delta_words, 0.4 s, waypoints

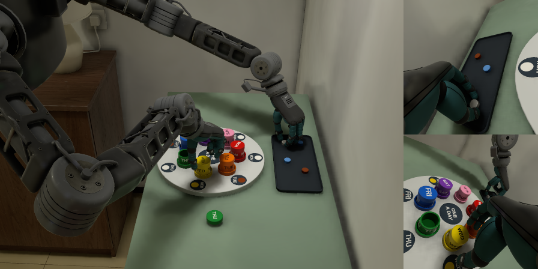R -2 721 927, 0 100 0, 71 0 71, 58, tips 15 10 124, 24 83 126, 6 82 125, -10 41 60. L 233 780 1087, 0 100 0, -66 0 75, 15, tips 15 -31 124, 24 -61 125, 7 -60 125, -10 -40 66. Base. Camera 799, -1 57 82, 100 1 0

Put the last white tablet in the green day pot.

R right 13 up 4 near 88 cw 10 open 2t500499500i500502500m500502500r500499506 L left 1 near 1 tipaway 0 close 15t500496499i499503499m500503499r500500500 B500500500
